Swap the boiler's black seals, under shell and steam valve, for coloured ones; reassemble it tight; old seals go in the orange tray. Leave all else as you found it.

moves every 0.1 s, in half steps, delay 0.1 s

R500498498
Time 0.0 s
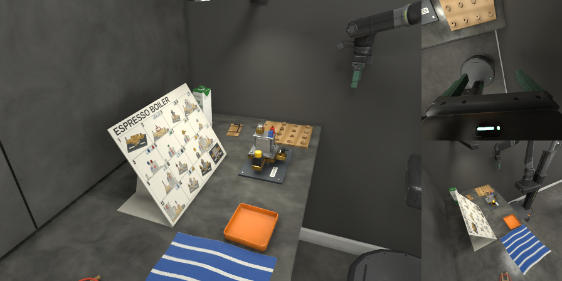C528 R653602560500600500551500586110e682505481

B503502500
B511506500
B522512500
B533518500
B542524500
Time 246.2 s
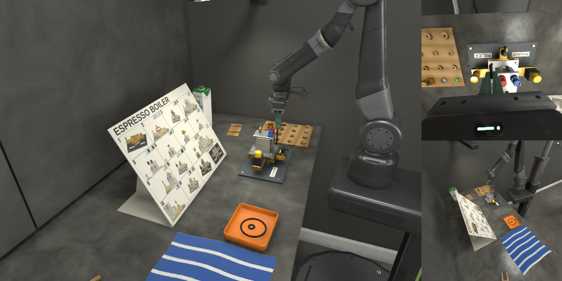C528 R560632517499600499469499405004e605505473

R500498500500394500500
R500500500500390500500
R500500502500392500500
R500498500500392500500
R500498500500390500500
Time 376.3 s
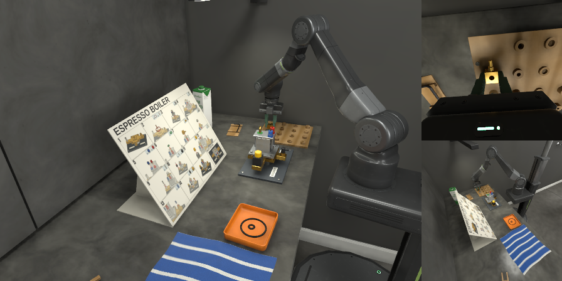C528 R568665590500600500592500461028e586539528

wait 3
R500464492
R496432482
R485422452
R475432422
R469438404
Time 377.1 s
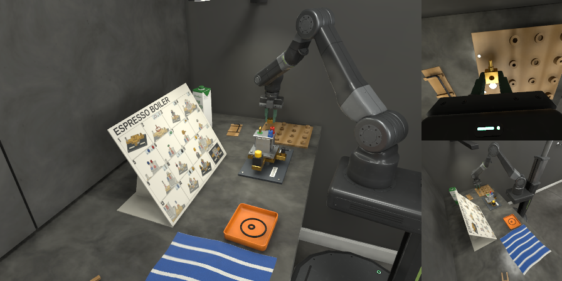C528 R566654586500600500592500460028e588532521

R468444399
R468446397
R466446397
R466446397
R468446397498498500500
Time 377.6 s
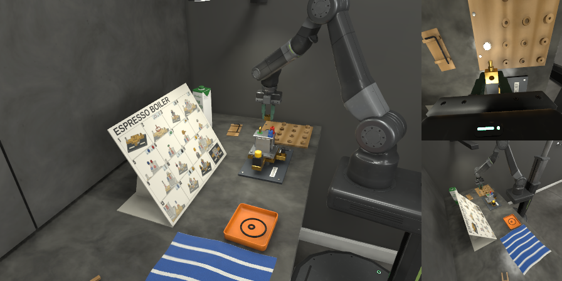C528 R557639560500600501592500460028e590518500

R468446397
R468446397
R466448397
R466450399
R470462408
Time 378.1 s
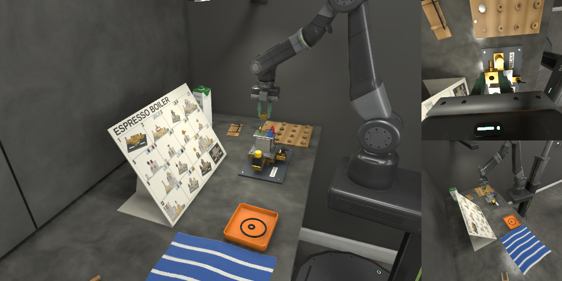C528 R548626533500600501592500461028e597509480

R475478422
R482502441
R487516462
R493514481
hold
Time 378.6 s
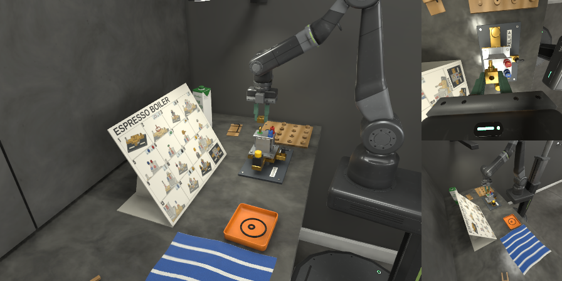C528 R542622514500600500592500461028e600506471

hold
hold
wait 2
R502498501
R503500503
hold
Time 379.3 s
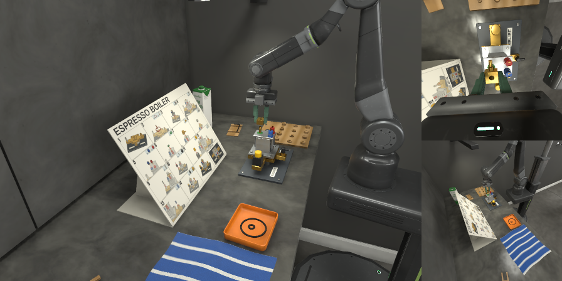C528 R542623514500600500592500461028e599506471

hold
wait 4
R500506498
R500514498
R501514498
R502508500
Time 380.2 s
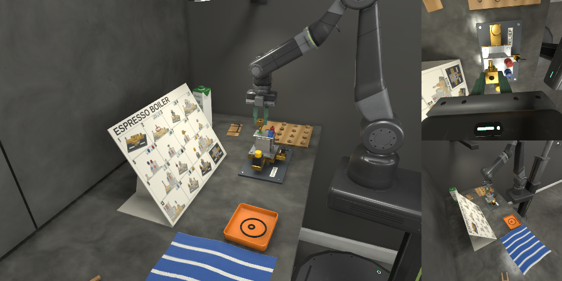C528 R541625514500600500592500461028e598507471

R502504500
R502504500
R502502500
hold
hold
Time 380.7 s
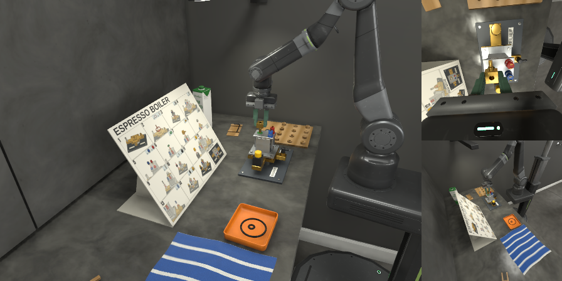C528 R542627514500600500592500461028e597507472

R502516500
R502530500
R502530500
R502520500
hold
R502502500
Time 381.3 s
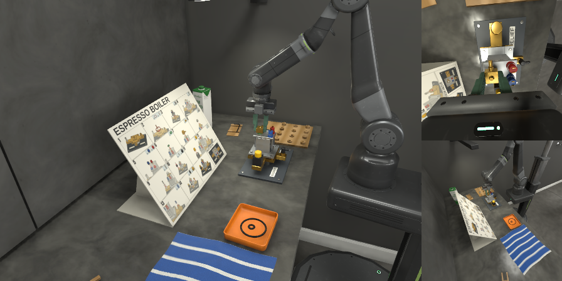C528 R541633514500600500592500461028e593509474

hold
hold
R502500500500498500510
hold
R502500500500500500500
hold
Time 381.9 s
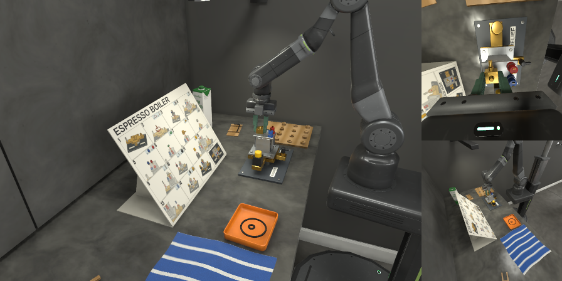C528 R542633514500600500593500462028e593509474

hold
hold
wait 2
R500464502500498500500
R504434507500492500500
R514442532500468502500
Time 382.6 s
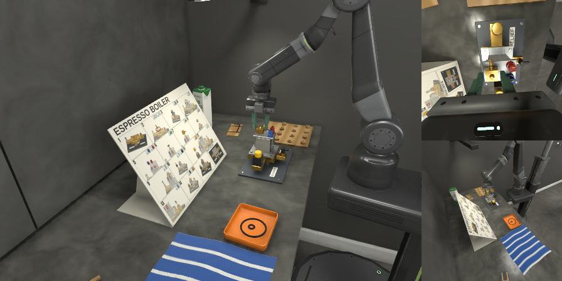C528 R541629514500600500593500463038e594508473

R522476560500442500500
R528512586500420500500
R532538599500406500500
R535554605502398500500
R535562607502396500500
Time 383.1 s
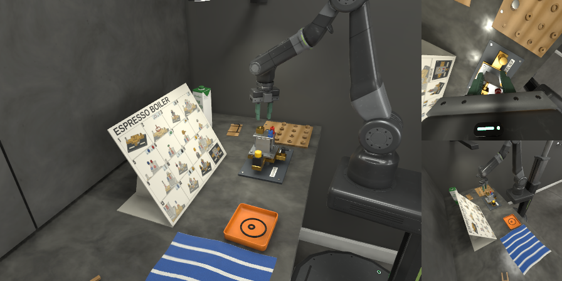C528 R548629534500600499596501527038e596509480

R535566605502396500500
R535566607502396500500
R535564607502396500500
R535564605502398500500
R533560595502404500500
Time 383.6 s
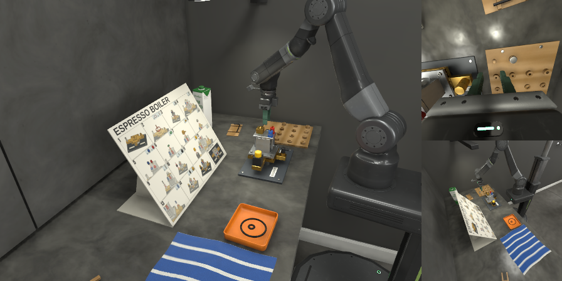C528 R557646562500600499534501594038e588520502

R527552582502416500500
R518530549502450500500
R506510517502482500500
hold
hold
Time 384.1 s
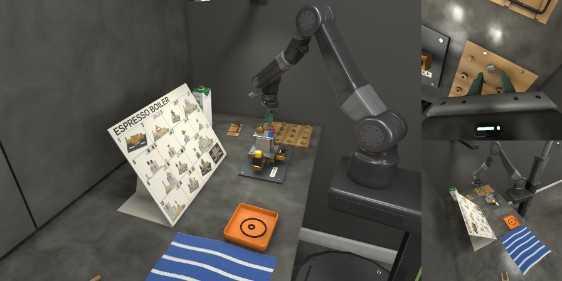C528 R562655577500600500486500599038e586530517

hold
hold
R501498496
hold
R499498496
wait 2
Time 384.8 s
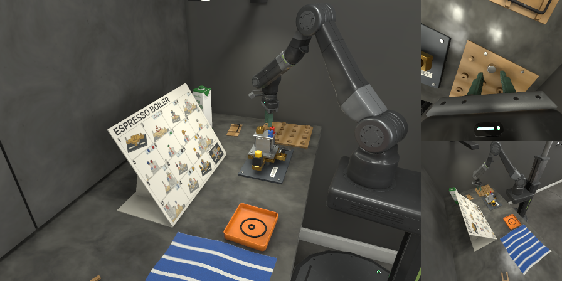C528 R562655576500600500486500599038e586529517

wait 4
R501522498
R501546498
R501552498
R500538498
R501520498
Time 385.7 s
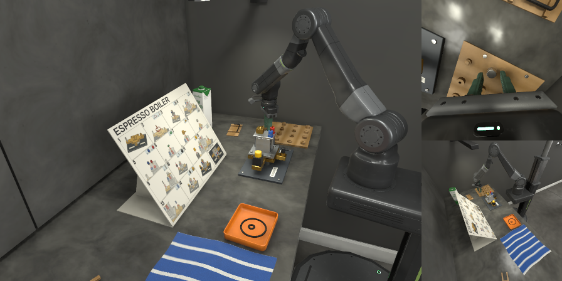C528 R562663576500600500486500599038e583534520

hold
hold
R500498498500500502462
hold
R501498498500500500500
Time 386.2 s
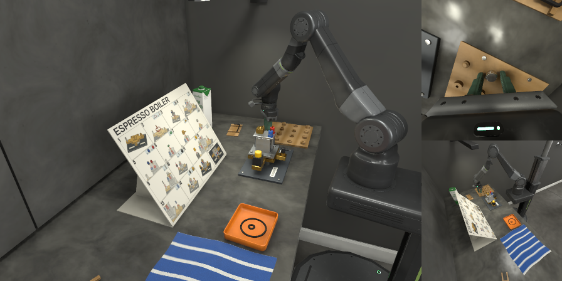C528 R562665576500600500486500599038e582535521

hold
hold
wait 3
R498464492500494500500
R495432481500482500500
R486418450500450500500
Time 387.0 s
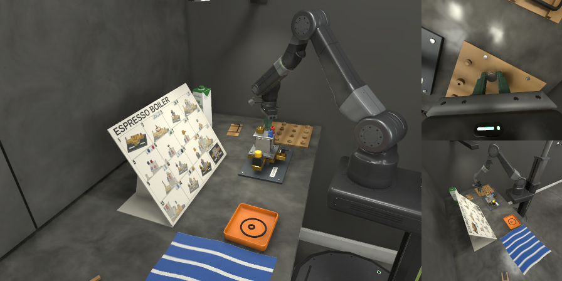C528 R561661576500600500483500599023e583534520

R477426421500416500500
R470432408500398500500
R469436403500394500500
R471436402500394500500
R471436402500394500500
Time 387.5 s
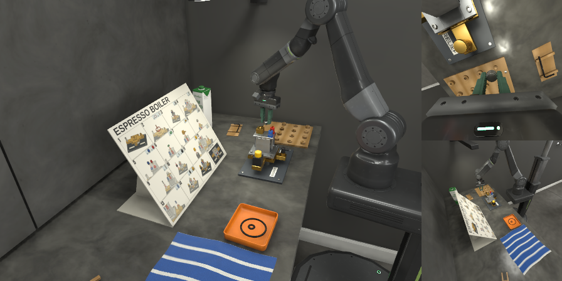C528 R555642554500600500417500555023e588519500

R471436402498394500500
R471436402498392500500
R471438402500392500500
R471442402500394500500
R473458410498402500500
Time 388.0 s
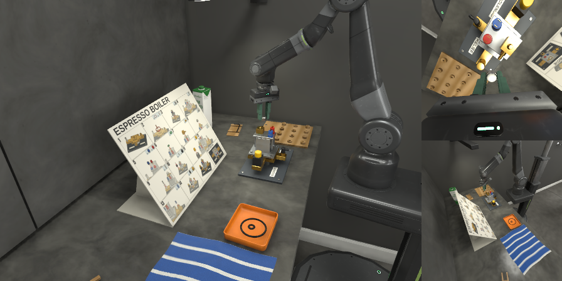C528 R546626529500600501408500461023e596509480

R476480423498414500500
R483504446498440500500
R491520469500466500500
R497522488500486500500
R499514496
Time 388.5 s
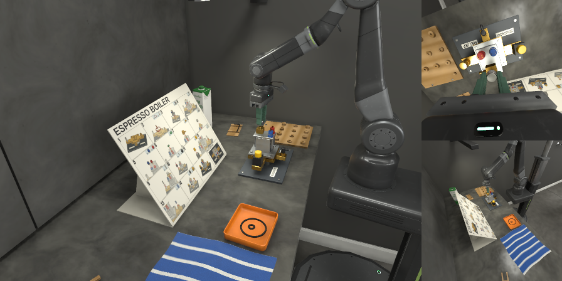C528 R542625514500600501444500417023e599506471

R500508500
R500506500
R502506500500500500500
R502506500
R502504500
